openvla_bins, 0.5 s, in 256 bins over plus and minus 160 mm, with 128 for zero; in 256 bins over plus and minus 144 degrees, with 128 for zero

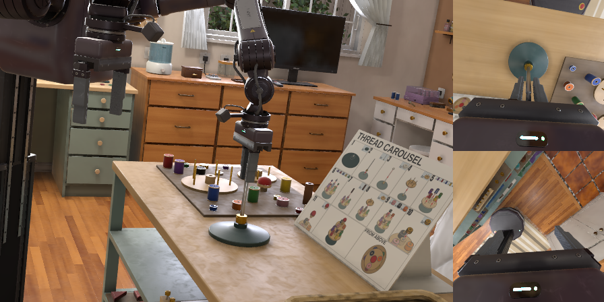R -212 -66 1095, -13 97 22, -32 17 -93, 110. L 50 58 1557, -12 97 22, -40 -25 88, 19. Base. Camera 542, 13 -97 -22

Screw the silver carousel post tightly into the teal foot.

128 128 128 128 128 128 255 127 128 128 131 107 123 44 128 128 128
